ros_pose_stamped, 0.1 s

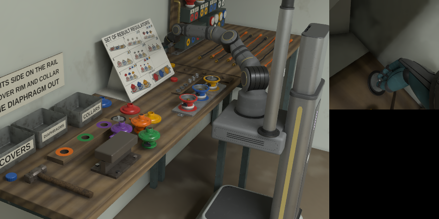R 642 -251 18, 0 0 -100, 100 -3 0, 5, tips 12 29 104, 20 47 106, 5 48 105. Base. Camera -386 1883 850, 38 -82 -42, -90 -43 4
pose: {position: {x: 0.6424, y: -0.2507, z: 0.0179}, orientation: {x: 0.717, y: 0.697, z: 0.000, w: 0.000}}
gripper: {position: 0.0051}
thumb: {thumb_x: 0.0123, thumb_y: 0.0294, thumb_z: 0.1044}
index: {index_x: 0.0204, index_y: 0.0466, index_z: 0.1056}
middle: {middle_x: 0.0053, middle_y: 0.0476, middle_z: 0.1051}
base: {forward: 0.0000, left: 0.0000, turn_left: 0.000}

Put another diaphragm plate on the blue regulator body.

pose: {position: {x: 0.6424, y: -0.2507, z: 0.0198}, orientation: {x: 0.717, y: 0.697, z: 0.001, w: 0.000}}
gripper: {position: 0.0003}
thumb: {thumb_x: 0.0142, thumb_y: 0.0468, thumb_z: 0.0977}
index: {index_x: 0.0185, index_y: 0.0387, index_z: 0.1017}
middle: {middle_x: 0.0047, middle_y: 0.0412, middle_z: 0.1020}
base: {forward: 0.0000, left: -0.0001, turn_left: 0.000}
